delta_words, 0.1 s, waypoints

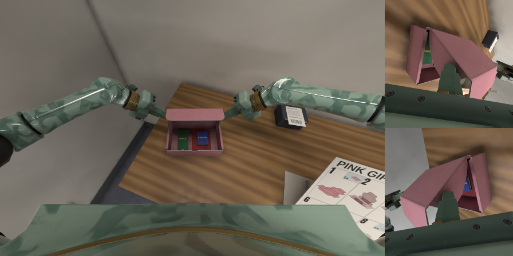R 131 463 357, -70 71 10, 71 70 -8, 0. L -113 462 357, 71 70 8, 70 -71 6, 0. Base. Head 0 57. Camera 1441, 0 84 54, 100 0 0

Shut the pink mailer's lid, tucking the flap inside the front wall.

R down 14 near 18 tipnear 1 ccw 1 L down 14 near 18 tipaway 0 B500500500 E501500
